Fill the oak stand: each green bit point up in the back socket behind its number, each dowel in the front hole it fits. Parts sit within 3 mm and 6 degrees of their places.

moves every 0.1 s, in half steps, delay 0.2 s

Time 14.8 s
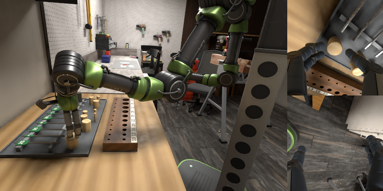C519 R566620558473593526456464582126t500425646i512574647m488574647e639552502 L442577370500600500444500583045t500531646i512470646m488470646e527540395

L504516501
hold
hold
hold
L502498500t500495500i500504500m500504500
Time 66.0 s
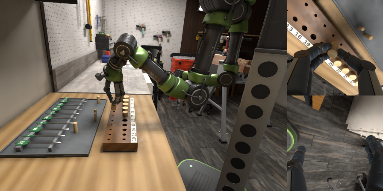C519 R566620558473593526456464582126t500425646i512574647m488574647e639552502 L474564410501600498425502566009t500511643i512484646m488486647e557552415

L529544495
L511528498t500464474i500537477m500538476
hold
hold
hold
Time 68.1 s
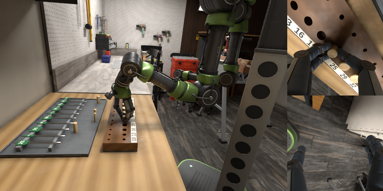C519 R566620558473593526456464582126t500425646i512574647m488574647e639552502 L483581409512599492425514565009t500511643i512485646m488486646e569552417

L502528498
L502512498
L502496498t500464474m500537479
L504494499
L502494498
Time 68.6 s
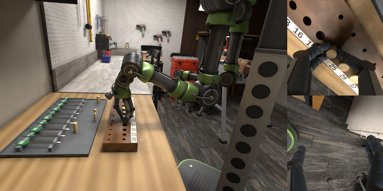C519 R567620558472593526456464582126t500425646i512574647m488574647e639552502 L483581409512599492425514565008t500509642i512483646m488485646e569552417

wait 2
Lt500471481i500529486m500529485
Lt500489495i500510497m500511497
L502494498t500501500i500499500m500499500
Lt500502500i500498500m500498500
Lt500502500i500497500m500497500
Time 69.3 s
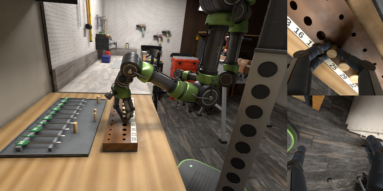C519 R566620558473593526456464582126t500425646i512574647m488574647e639552502 L483581409512599492425514565010t500510642i512483647m488484647e569552417

Lm500498499
Li500499499
Lt500500499
Li500501500
L502496500
L502490502
L497478506
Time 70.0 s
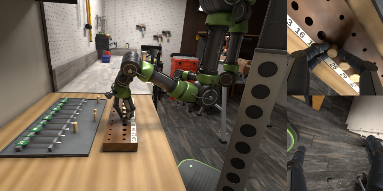C519 R566620558473593526456464582126t500425646i512574647m488574647e639552502 L483580408512599492425514565017t500514642i512480646m488480646e569552417

L489466517502502502500
L471464542501504504500i500501499
L452470571503506505500m500501500
L434482599503508507500
L421492613503508507500t500502501m500500501
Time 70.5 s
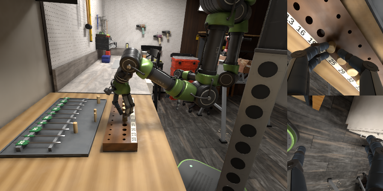C519 R566620558473593526456464582126t500425646i512574647m488574647e639552502 L482576411511599492426514566018t500514642i512477648m488480646e567552417

L416496618505506509500t500505502i500501500m500499500
L416498618t500506503
L418498619507500507500
L418500621507498507500
L416500620507496509500t500502501i500499500
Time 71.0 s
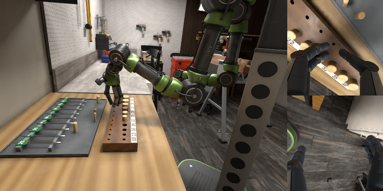C519 R566620558473593526456464582126t500425646i512574647m488574647e639552502 L466574432507600494428509569021t500518644i512480646m488480647e554551418

L416500618507496509500
L421500613505494509500
L429502604505494507500
L442506582505494505500
L460508558
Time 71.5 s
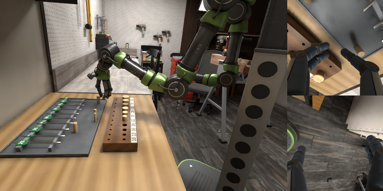C519 R566620558473593526456464582126t500425646i512574647m488574647e639552502 L449575457503600498427504568024t500521645i512480646m488480646e539547425

L479508533504496503500
hold
hold
hold
hold
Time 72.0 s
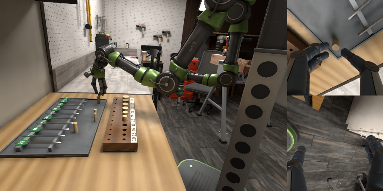C519 R566620558473593526456464582126t500425646i512574647m488574647e639552502 L441576469501600500424501565024t500521646i512480646m488480646e532544430

L498500498
L495504495500502502500
L495514495
L499522496
L502526498
L502524500
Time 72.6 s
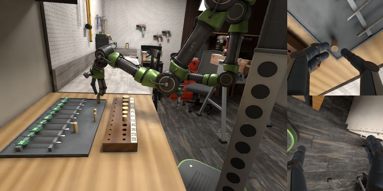C519 R566620558473593526456464582126t500425646i512574647m488574647e639552502 L440577469500600500425500566024t500521646i512480646m488480646e532544430

hold
L502506500
hold
hold
hold
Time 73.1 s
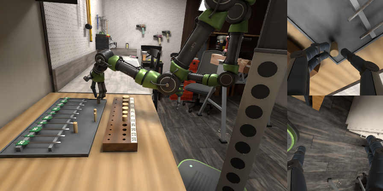C519 R566620558473593526456464582126t500425646i512574647m488574647e639552502 L440581469500600500425500566024t500521646i512480646m488480646e533545429

Lt500495500i500504500m500505500
hold
Lt500495500i500504500
Lt500495500i500504500m500505500
Lt500495500i500504500m500505500
Lt500495500i500504500m500505500
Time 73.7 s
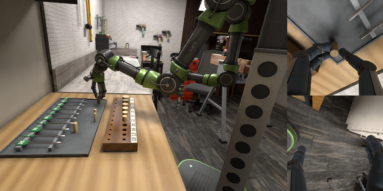C519 R566620558473593526456464582126t500425646i512574647m488574647e639552502 L440581469500600500425500566015t500516646i512483646m488484646e533545429

Lt500499500i500501500m500501500
Lt500496498i500502499m500503499
Lt500493496i500504498m500505497
hold
L502490500t500493498i500506499m500506498
L502472500i500506498
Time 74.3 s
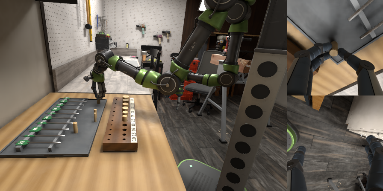C519 R566620558473593526456464582126t500425646i512574647m488574647e639552502 L440581469500600500425500566010t500513645i512485646m488486647e533545429

L506448491t500494498
L516426476500502500500
L532426450500506500500
L553444421500508500500
L569468398498508498500
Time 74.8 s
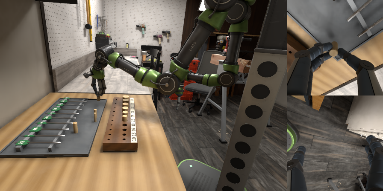C519 R566620558473593526456464582126t500425646i512574647m488574647e639552502 L441575468500600500425500566009t500512645i512486646m488486647e532544429

L577484385498508498500
L580492381
L580494379
L580496379
L580494379
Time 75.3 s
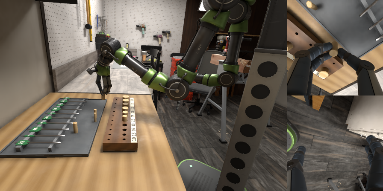C519 R566620558473593526456464582126t500425646i512574647m488574647e639552502 L453568448500600500428500570009t500513645i512486646m488487647e542549422

L580496379
L580494381498498498500
L580496381498496498500
L580496381498492498500
L577502385498490498500
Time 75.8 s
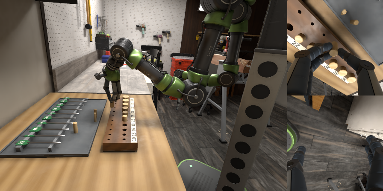C519 R566620558473593526456464582126t500425646i512574647m488574647e639552502 L468567424500600500429500570009t500513645i512486646m488487647e557552416

L572510394498490498500
L556522416498492498500
L537534447
L518534475
L508524491498500500500
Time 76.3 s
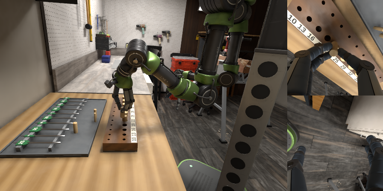C519 R566620558473593526456464582126t500425646i512574647m488574647e639552502 L483568401501600500425501566009t500513645i512486646m488487647e567552417

hold
hold
hold
L500500500498500498500
L498502500497500495500
L498506500
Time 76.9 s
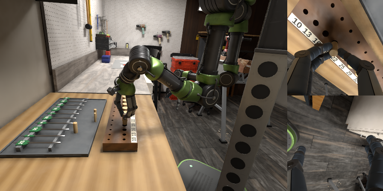C519 R566620558473593526456464582126t500425646i512574647m488574647e639552502 L485572398501600499424502565009t500513645i512486646m488487647e570552418

L500508500
L502510500
L502508500
hold
L502502500
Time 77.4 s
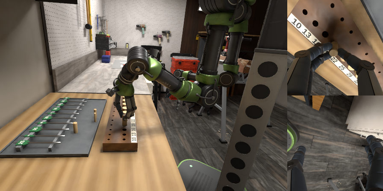C519 R566620558473593526456464582126t500425646i512574647m488574647e639552502 L484574398504600497424504565009t500513645i512486646m488487647e569552417

hold
hold
Lt500497499i500503499m500503499
Lt500501500i500500501m500501500
Lt500502500i500498500m500498500
Lt500503500i500497500m500497500
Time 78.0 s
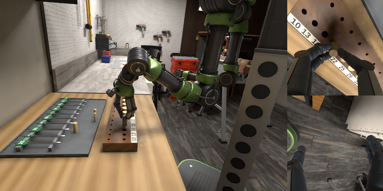C519 R566620558473593526456464582126t500425646i512574647m488574647e639552502 L485574398503600497424504565010t500513645i512486646m488486647e569552418

Lt500503500i500496500m500496500
Lt500506500i500494500m500494500
Li500497500m500496500
Lt500504500
hold
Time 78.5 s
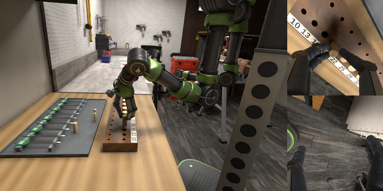C519 R566620558473593526456464582126t500425646i512574647m488574647e639552502 L484575398503600497424504565021t500518645i512480647m488481647e569552418

hold
L502492498502502502500
L502480498505502505500
L507472495509502509500
L516468488514502516500
L526474480517500521500
L532484475519498521500
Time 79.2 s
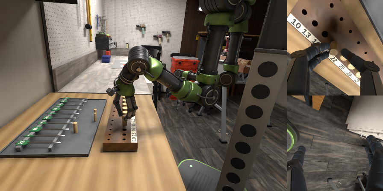C519 R566620558473593526456464582126t500425646i512574647m488574647e639552502 L485572398501600499425501566024t500521645i512480647m488480647e569552418

L530496476515498519500
L521506483
L513514492
L509522495
L506526499
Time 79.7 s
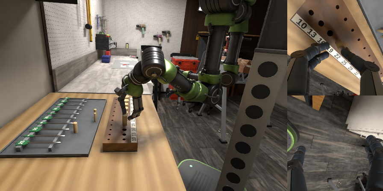C519 R566620558473593526456464582126t500425646i512574647m488574647e639552502 L489570394488599510425485565024t500521645i512480647m488480647e574552421

L507532497
L506536499
L505542497t500499501
L504548499
L504552499t500497501
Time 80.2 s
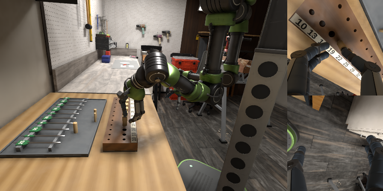C519 R567620558472593526456464582126t500425646i512574647m488574647e639552502 L490572394486598511426482565026t500523645i512480647m488480647e576552423

L504548499t500496501
Lt500495501
L504530499
L504530499t500494501
Lt500493500
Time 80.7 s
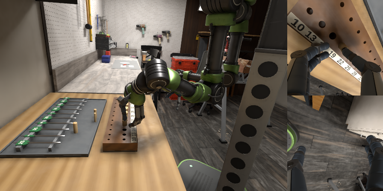C519 R567620558472593526456464582126t500425646i512574647m488574647e639552502 L490577394485598512426481565028t500524646i512480647m488480647e578552424

hold
L500522498t500492500
L498508500
L496502501t500492500
L498502500t500492499
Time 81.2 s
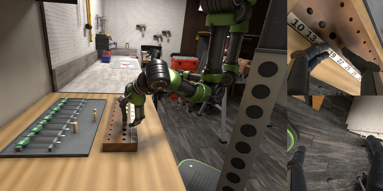C519 R567620558472593526456464582126t500425646i512574647m488574647e639552502 L490577394484598512426480564027t500524646i512480647m488480647e578552424

hold
hold
L502504498
Lt500497499
L500502498
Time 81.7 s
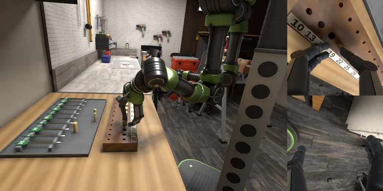C519 R566620558473593526456464582126t500425646i512574647m488574647e639552502 L490576394487599511426483565022t500519646i512480647m488480647e577552423

L488496498499498496500t500499499
L472488498t500500499
L438484498497496493500t500501499
L406486495495496493500t500504500
L377492495493494491500
L361496494493492491500t500503501
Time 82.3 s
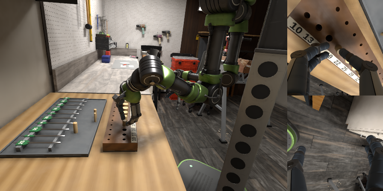C519 R566620558473593526456464582126t500425646i512574647m488574647e639552502 L486575394489599510425485564021t500517645i512480647m488480647e573552420

L355498495491490491500
L355500495491488492500
L361500496491488492500
L373502496493488493500
L399504496495490495500
